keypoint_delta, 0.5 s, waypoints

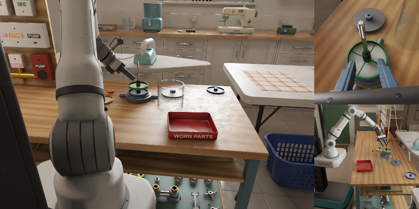R -119 312 969, 65 70 30, 41 1 -91, 38. Base. Camera 431, 1 43 90, 100 -2 0

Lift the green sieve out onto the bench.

R532535515501500500501500500 B500500500
